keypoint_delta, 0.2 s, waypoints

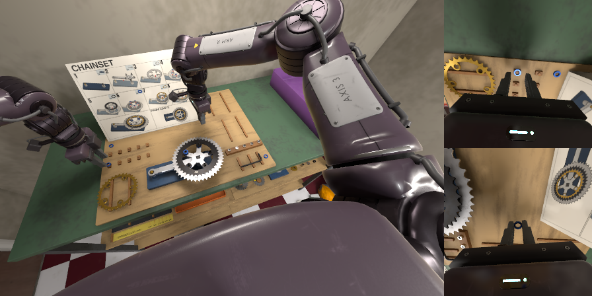R -87 464 466, 0 100 1, -47 -1 88, 16. L -445 484 274, 0 100 0, -33 0 94, 30. Base. Camera 1388, 0 83 56, 100 0 0

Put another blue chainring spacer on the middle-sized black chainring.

R511466460498501518501501480 L500500499501499501501499501 B500500500
